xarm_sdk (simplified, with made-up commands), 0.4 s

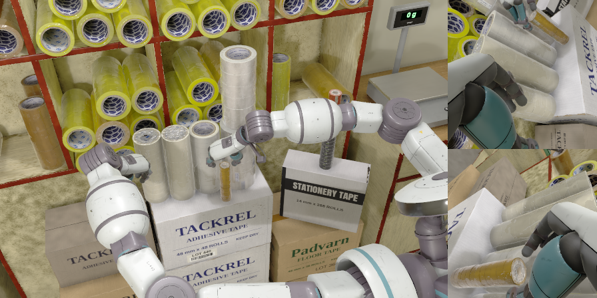R 754 380 1046, 41 -10 -90, 22 97 0, 34, tips 21 20 153, 22 96 154, 9 54 93. L 693 705 1105, 35 18 -92, -49 87 -1, 55, tips 21 -20 153, 30 -95 155, 6 -95 155. Camera -419 690 2122, 74 -20 -64, -29 -96 -4
right.set_servo_cartesian([754.3, 380.2, 1045.6, -179.9, 25.2, 167.1])
right.set_gripper_position(244)
right.move_thumb(21.4, 20.5, 153.0)
right.move_index(21.7, 95.8, 154.4)
right.move_middle(8.6, 54.3, 92.6)
left.set_servo_cartesian([692.7, 705.0, 1105.3, -179.3, 23.0, -150.3])
left.set_gripper_position(395)
left.move_thumb(21.3, -19.7, 153.3)
left.move_index(29.8, -95.4, 154.9)
left.move_middle(5.7, -95.4, 155.0)

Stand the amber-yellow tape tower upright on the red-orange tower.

right.set_servo_cartesian([754.5, 379.8, 1023.1, -179.9, 25.3, 167.2])
right.set_gripper_position(242)
right.move_thumb(21.5, 20.3, 153.0)
right.move_middle(8.6, 55.1, 92.7)
left.set_servo_cartesian([692.7, 705.1, 1105.4, -179.3, 23.0, -150.3])
left.set_gripper_position(399)
left.move_thumb(21.1, -19.8, 153.3)
